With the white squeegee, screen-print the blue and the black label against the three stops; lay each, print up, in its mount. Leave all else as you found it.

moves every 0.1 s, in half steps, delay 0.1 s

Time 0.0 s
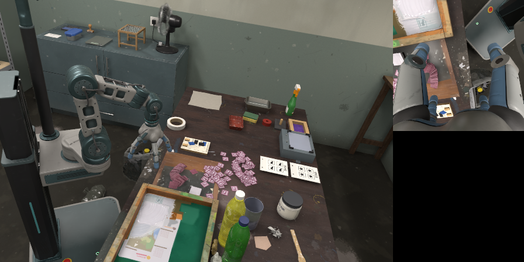C535 R471718507500600500460500592160t500407658i593500658m500593658r407500658e412622479

hold
Ri503500499r497500499
Ri511500495r489500495
Ri518500490r482500490
Ri522500486r478500486
Ri515500490r485500490
Ri512500491r488500491
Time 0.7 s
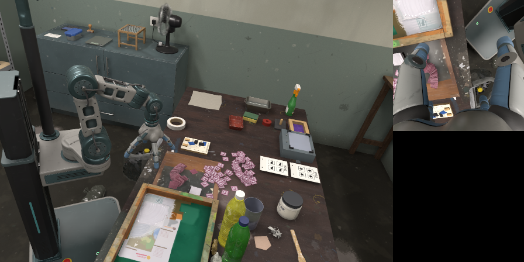C535 R471718507500600500461500592160t500407658i612500647m500593658r388500647e412622479

Ri508500494r492500494
Ri506500495r494500495
Rt500501500i504500496m500499500r496500496
Rt500512500m500488500
hold
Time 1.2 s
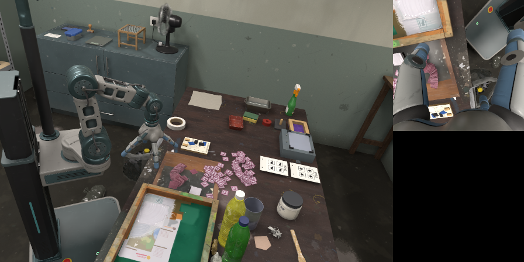C535 R471718507500600500461500592160t500408658i623500639m500592658r377500639e412622479

Rt500511499m500489499
Rt500511499m500490499
Rt500512500m500489500
Rt500512500m500488500
Rt500513500m500488500
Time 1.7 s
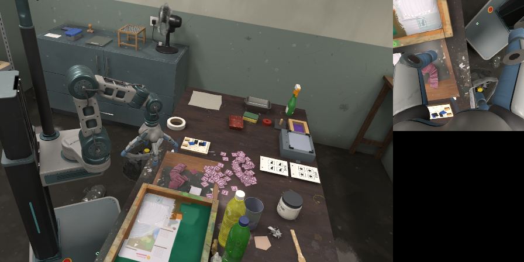C535 R471718507500600500461500592126t500429657i624500638m500574658r376500638e412622479

Rt500512500m500488500
Rt500512500m500488500
Rt500512500m500488500
Rt500512500m500488500
Rt500512500m500488500
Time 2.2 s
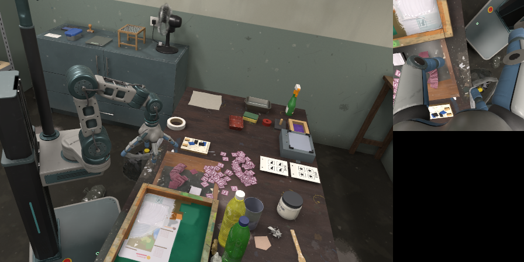C535 R471718507500600500461500592089t500448657i624500638m500556658r376500638e412622479

Rt500505500m500488500
Rt500505500m500495500
Rm500495500
Rt500504499i500500501m500495499r500500501
Rt500509498i498500502m500486497r502500502
Rt500503500i500500501m500495499r500500501
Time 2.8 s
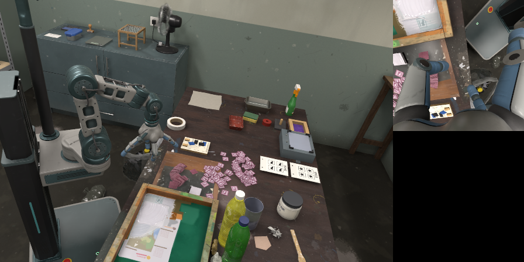C535 R471718507500600500461500592066t500459657i624500638m500543658r376500638e412622479

Rt500498501m500502501
Rt500495501i501500499r499500499
Rm500504501
hold
hold
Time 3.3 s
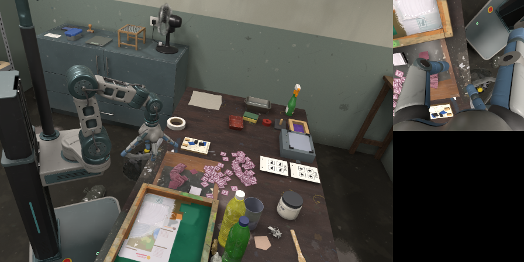C535 R471718507500600500461500592063t500459657i624500638m500541658r376500638e412622479

R500498500
R500490500e500490500
R500476500e500476500
R500462500e500462500
R500450500e497458499
R500446500e496458498
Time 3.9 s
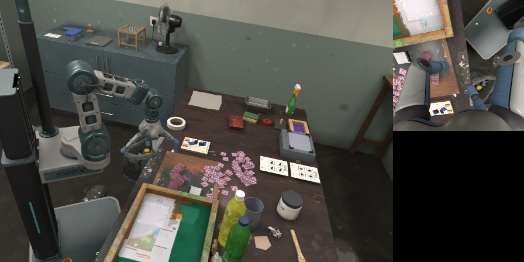C535 R471712507500600500461500592064t500459657i624500638m500541658r376500638e412618479

R500454500e499458498
R500458500e500458500
R500460500e501458502
R500460500e501458502
R500460500e501458502
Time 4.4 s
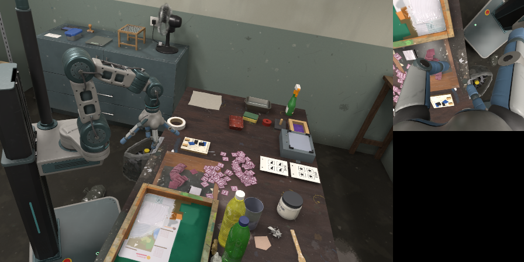C535 R471699507500600500461500592064t500459657i624500638m500541658r376500638e412607478

R500462500e503458501
R500474500e507460503
R500488500
hold
hold
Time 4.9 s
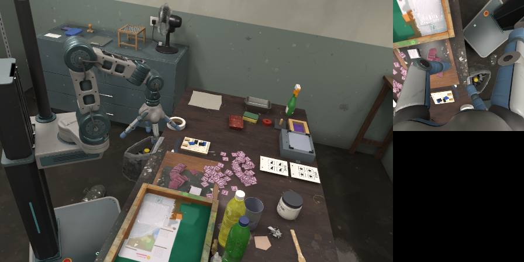C535 R471693507500600500461500592064t500459657i624500638m500541658r376500638e412597479

hold
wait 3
R499500503
B500500498
B500500497
B500500496
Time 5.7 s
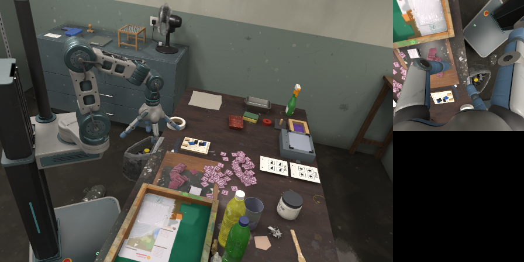C535 R471693507500600500461500592064t500459657i624500638m500541658r376500638e412597479

R499500503500498500500 B500500496
B500500495
R499500506 B500500495
R499500506500498500500 B500500494
R500500507 B500500493
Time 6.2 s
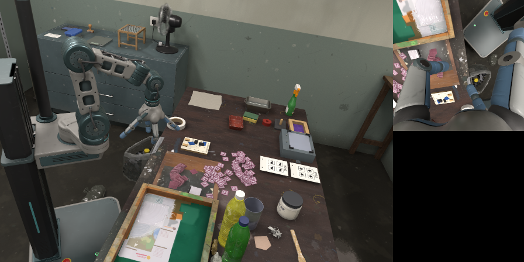C535 R471693507500600500461500592064t500459657i624500638m500541658r376500638e412597478

R500498507500498500500 B501500492
R500498510500498500500 B501500492
R501500512500496500500 B500500491
R500500510500496500500 B500500491
R498500511500496500500 B500500490
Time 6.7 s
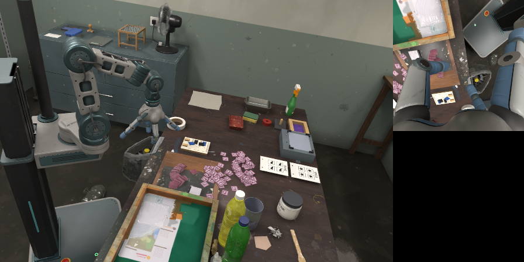C535 R471693506500600500462500592064t500459657i624500638m500541658r376500638e412597478

R499500513500496500500 B500500489
R500500514500496500500 B500500488
R499500516500496500500 B501500488
R500500517500496500500 B501500488
R500500517500494500500 B500500487
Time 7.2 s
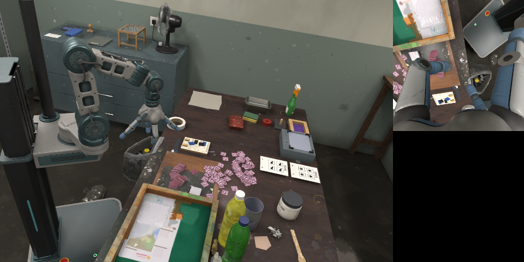C535 R471693505500600500462500593064t500459657i624500638m500541658r376500638e413597477

R499498516500494500500 B500500486
R497498517500494500500 B500500485
R499500520500494500500 B500500485
R499500520500494500500 B501500485
R499500520502494499500 B501500484
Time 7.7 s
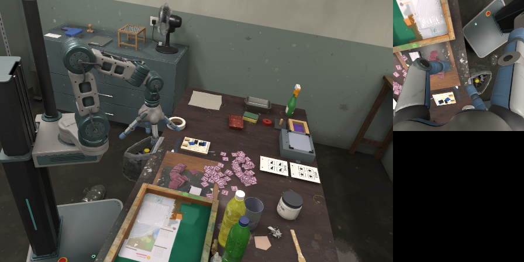C535 R471693505500600499463501593064t500459657i624500638m500541658r376500638e413597476

R500500522503494501500 B500500483
R498500521501494502500 B500500482
R499500523500494500500 B501500482
R500500524500492500500 B501500482
R500500524500492500500 B500500482
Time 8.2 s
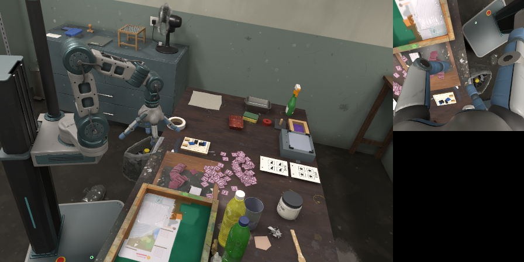C535 R471693504500600500463500593064t500459657i624500638m500541658r376500638e413597474

R498500526500492500500 B500500481
R498500526500492500500 B501500480
R499500527500492500500 B501500479
R499500527500492500500 B500500479
R498500528500492500500 B500500479
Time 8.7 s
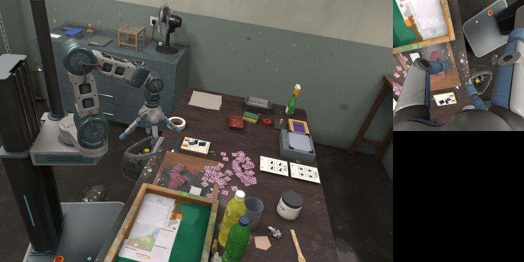C535 R471693504500600500463500593064t500459657i624500638m500541658r376500638e414597473

R498500528500492500500 B501500479
R500500529500492500500 B501500478
R500500529500492500500 B501500478
R496500529502490499500 B500500478
R497500531503490501500 B500500477
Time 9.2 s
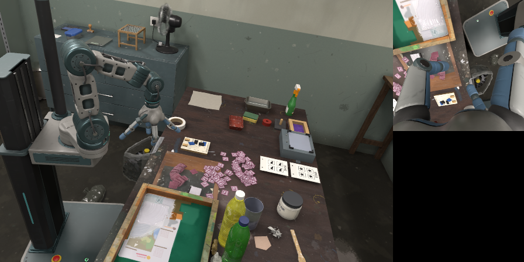C535 R471693503500600499464501593064t500459657i624500638m500541658r376500638e414597472

R497498531501490502500 B501500477
R499500530500492500500 B501500477
R500500532500490500500 B501500477
R497500531500490500500 B501500476
R500500532500490500500 B500500476
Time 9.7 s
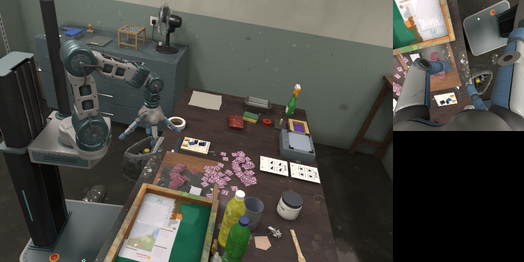C535 R471693503500600500464500593064t500459657i624500638m500541658r376500638e415597470

R501500533500490500500 B500500476
R498498533500490500500 B501500476
R498500533500490500500 B501500475
R498500533500490500500 B501500475
R497500534500490500500 B501500475
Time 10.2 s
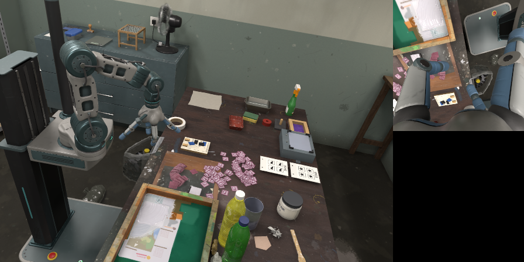C535 R471693503500600499465500594064t500459657i624500638m500541658r376500638e416597469

R499500534503490501500 B500500475
R499500534503490501500 B500500475
R498500536500490500500 B501500475
R499500534500490500500 B501500476
R499500534500490500500 B501500476
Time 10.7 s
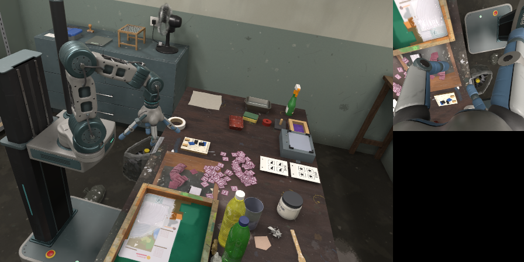C535 R471693503500600500465500594064t500459657i624500638m500541658r376500638e416597468

R497500534500490500500 B501500475
R498500533500490500500 B500500475
R501500533500490500500 B500500475
R498498536500488500500 B501500475
R499500534500488500500 B501500475
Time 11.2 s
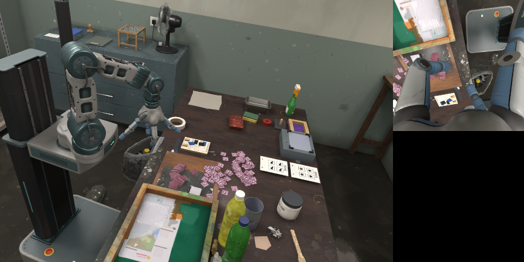C535 R471693503500600500465500594064t500459657i624500638m500541658r376500638e417597467

R499500534502490499500 B501500476
R497500534502490499500 B501500476
R498500533500490500500 B500500476
R500500532501490502500 B500500476
R498500533501490502500 B501500477
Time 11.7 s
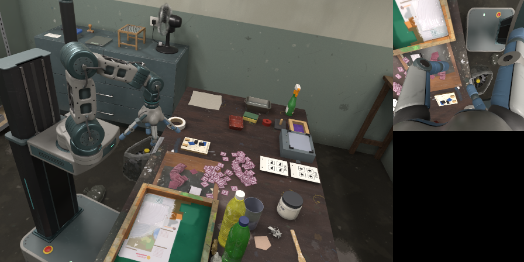C535 R471693503500600500465500594064t500459657i624500638m500541658r376500638e417597466

R498500533500490500500 B501500477
R499500534500490500500 B501500477
R498500533500490500500 B500500477
R499500530500490500500 B500500477
R499500530500492500500 B501500478
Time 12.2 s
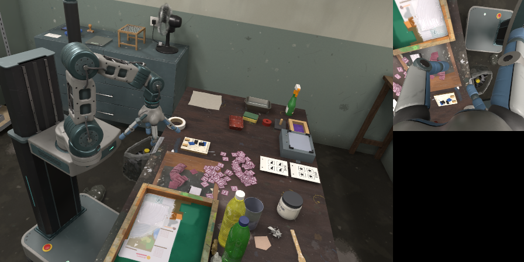C535 R471693503500600500465500594064t500459657i624500638m500541658r376500638e418597465

R500500532502492499500 B501500478
R500500532502490499500 B501500478
R497498531500490500500 B500500479
R499500530500490500500 B500500480
R499500530500492500500 B501500480
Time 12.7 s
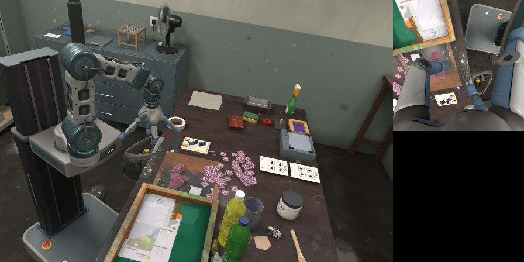C535 R471693503500600500465500593064t500459657i624500638m500541658r376500638e418597465

R499500527500492500500 B501500480
R499500527500492500500 B500500480
R498500528500492500500 B500500481
R498500528500492500500 B501500482
R500500524501492502500 B501500482
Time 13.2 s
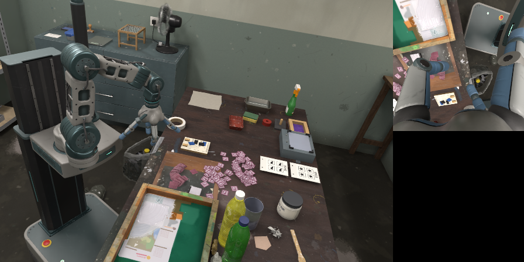C535 R471693504500600499465500594064t500459657i624500638m500541658r376500638e419597464

R500500524501492502500 B500500482
R498500526500492500500 B500500483
R498500526502492499500 B501500484
R500500524502492499500 B501500484
R500500522500494500500 B500500484
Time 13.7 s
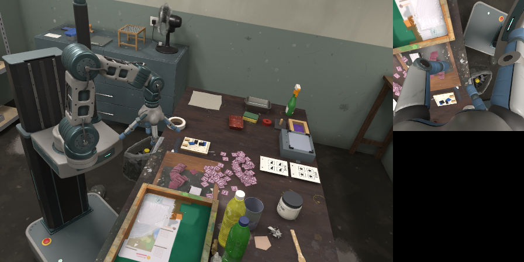C535 R471693504500600500464500593064t500459657i624500638m500541658r376500638e419598464

R498498521500494500500 B500500485
R498500521500494500500 B500500486
R499500520500494500500 B501500487
R499500520500494500500 B501500487
R501500519500494500500 B500500488
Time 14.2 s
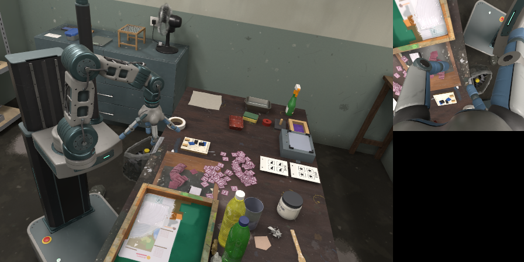C535 R471693504500600500464500593064t500459657i624500638m500541658r376500638e419598464

R500500517500494500500 B500500489
R498500518500494500500 B500500489
R499500516 B500500490
R499500513500496500500 B500500490
R499500513500496500500 B501500491
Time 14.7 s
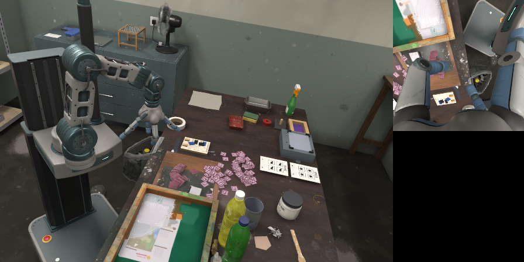C535 R471693505500600500463500593064t500459657i624500638m500541658r376500638e420598464

R499500513500496500500 B501500492
R499500513500496500500 B500500493
R499500513500496500500 B500500493
R500500510500496500500 B500500494
R500500507 B500500494
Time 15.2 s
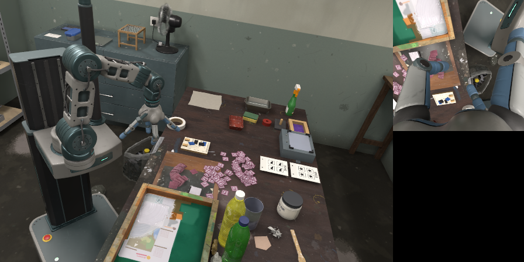C535 R471693505500600500463500593064t500459657i624500638m500541658r376500638e420598464

R498498508500498500500 B500500495
R498498508 B500500496
R500500507502498499500 B500500497
R502500506
R501500504500498500500 B500500498
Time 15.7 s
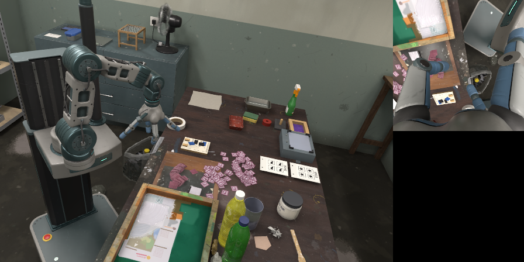C535 R471693506500600500462500593064t500459657i624500638m500541658r376500638e420598464

R501500504
R499500503
R499500503500498500500
R498500501
hold
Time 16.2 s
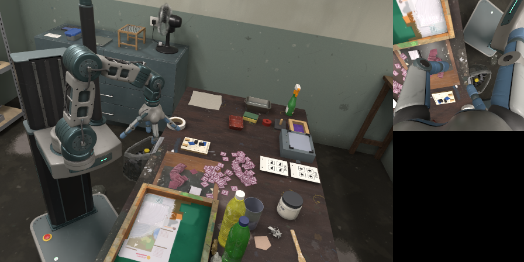C535 R471693506500600500462500592064t500459657i624500638m500541658r376500638e420598465

hold
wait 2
R501500502
R504500502500502500500
R508500504500504500500
R509500506498504501500
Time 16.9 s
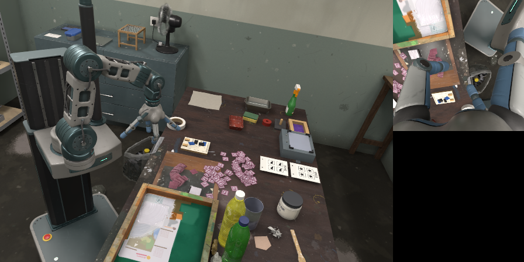C535 R472693507500600500462500592064t500459657i624500638m500541658r376500638e421598465

R510500508498506501500
R514500510498508501500
R515500511498508501500e522496514
R516500516498508501500e521494520
R516502520498510501500e520494522
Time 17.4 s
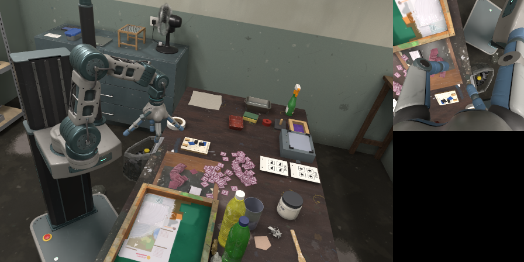C535 R475693509499600499468501595064t500459657i624500638m500541658r376500638e425598468

R515502521498512501500e521496527
R514500527497512499500e520498532
R513500530496514501500e521498537
R512502535497514502500e518500541
R507502539497514502500e516498545
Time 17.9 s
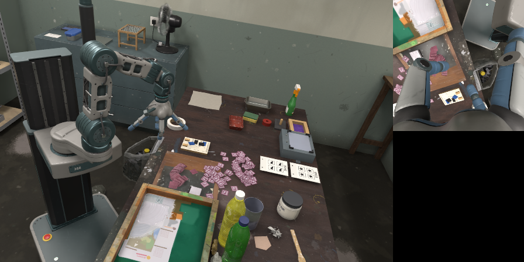C535 R479693516497600496479503598064t500459657i624500638m500541658r376500638e430597475

R502502542496516501500e511498548
R498502547496516501500e507498553
R494502551496518501500e502500557
R487502552496518501500e495500559
R480502552496518501500e489500561
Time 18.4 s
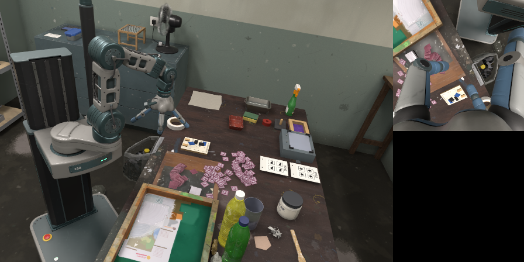C535 R479694528495600494494506600064t500459657i624500638m500541658r376500638e433597489

R471502554496518501500e483498563
R465502555494520502500e474500564
R461506549494522502500e469500565
R472516529493524500500e471500561
R491532494491530497500e485500556
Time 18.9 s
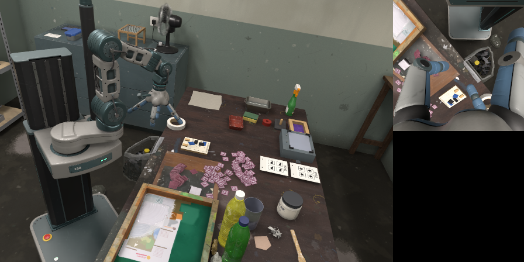C535 R471695542492599490513511599064t500459657i624500638m500541658r376500638e427597505

R511548456488538496500e502500549
R519554429486540497500e513502544
R517550415486540497500e519504535
R516540414488542496500e520504522
R523526416495546493500e520502508
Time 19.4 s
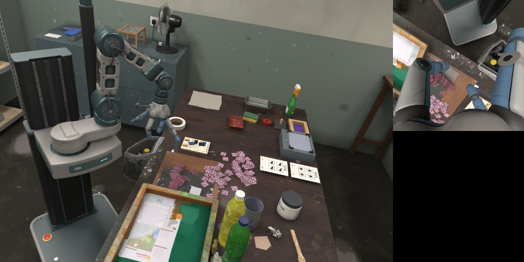C535 R473707527489598482546521586064t500459657i624500638m500541658r376500638e428597518

R528518417502550492500e519502496
R527512419503550491500e518502488
R523510416503550491500e516502484
R518510417504548488500e512502482
R509510418502546489500e511502480
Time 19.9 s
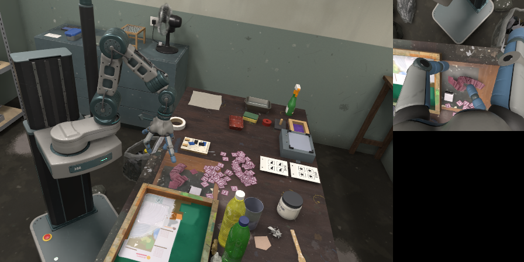C535 R480712505489599489581515557064t500459657i624500638m500541658r376500638e433598516

R502508418502544492500e508502480
R498508419500542490500e505504479
R491510424500540490500e504504481
R484510431499538491500e501502484
R479512437494536492500e499502488
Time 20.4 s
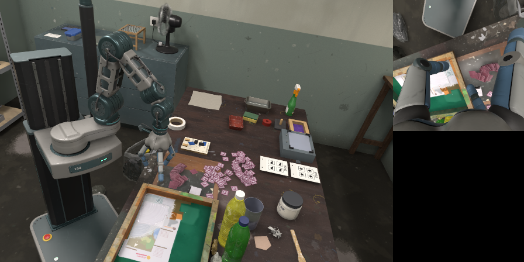C535 R479714485495600494597506522064t500459657i624500638m500541658r376500638e436599511

R474514445491532494500e499504491
R470514453491528497500e498504494
R469512458491526497500e496506498
R471512464491524497500
R471510469492520498500
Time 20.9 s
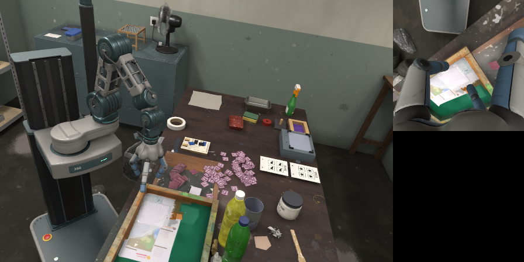C535 R472718471497599489600502494064t500459657i624500638m500541658r376500638e435600508

R475510474494516499500
R478508479494512499500
R483504485496510498500e494506502
R489502491497508499500
R494502495
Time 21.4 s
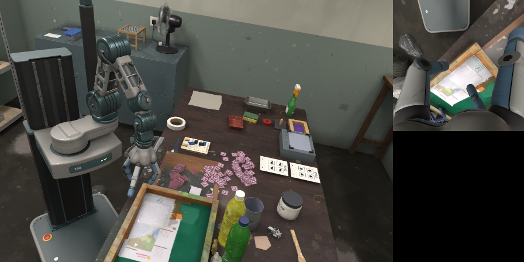C535 R466720465497599484598500481064t500459657i624500638m500541658r376500638e435600507

hold
hold
hold
R498520501t500505500m500495500
R500544500
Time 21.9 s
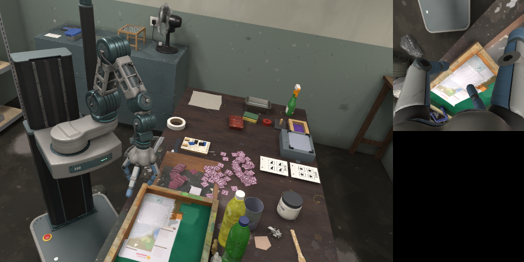C535 R466720465497599484598500480063t500459657i624500638m500541658r376500638e435601507

R499564498t500505500m500495500
R499574498t500505500m500495500
R499576498t500505500m500495500
R500572500t500505500m500495500
R500558500t500505500m500495500
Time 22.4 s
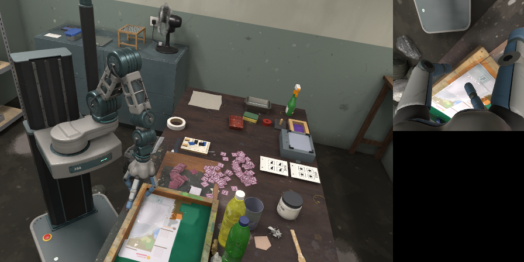C535 R466739464496599484598500480047t500467657i624500638m500533658r376500638e446607497

R498542501t500505500m500495500
R500520500t500505500m500495500
R500506500t500505500m500495500
Rt500505500m500495500
Rt500505500m500495500
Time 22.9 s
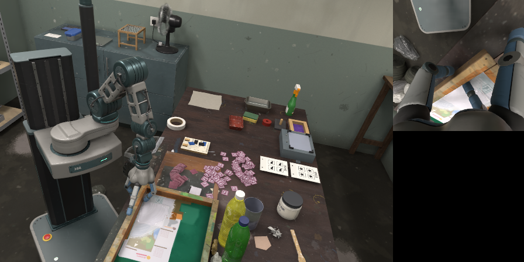C535 R466746465497599484598500480032t500475657i624500638m500526658r376500638e453613491

Rt500505500m500495500
Rt500505500m500495500
Rt500501500m500499500
Rt500508495i498500501m500486493r502500501
Rt500517490i495500504m500474484r505500504
Rt500523486i493500506m500466477r507500506
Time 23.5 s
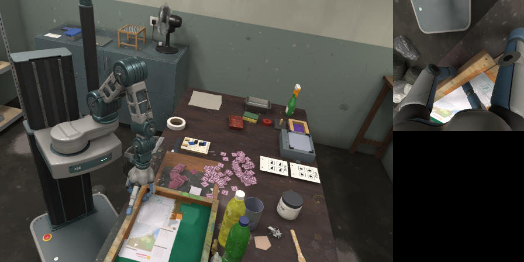C535 R466746465497599484598500480023t500479658i624500638m500522658r376500638e453613491

Ri493500505m500467478r507500505
R500494500498502501500i493500505r507500505
R501474497494502502500t500521488i493500505r507500505
R501448497488500501500i493500505r507500505e468470546
R500422493484500501500i493500505r507500505e449462567
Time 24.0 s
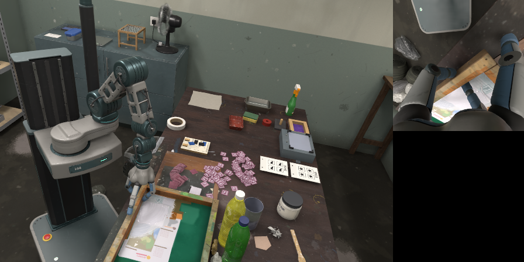C535 R466745464496598482598501479020t500481656i614500646m500520657r386500646e452612493

R498400489481500504500i493500504r507500504
R496394483477500506500i493500504r507500504
R496398481477500506500i492500504r508500504
R496402476477500506500
R495402472476500504500i495500503r505500503
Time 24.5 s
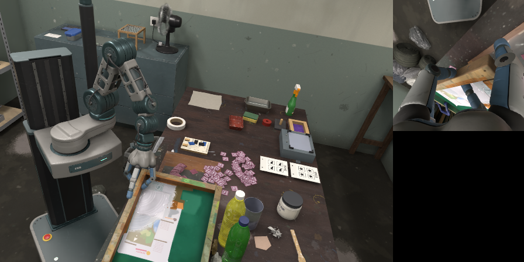C535 R465722461493594466598500480020t500481656i603500653m500520657r397500653e438602510

R493406466476500504500
R494412463479500505500
R495428467483502504500
R496448476487502502500
R496472488491500501500
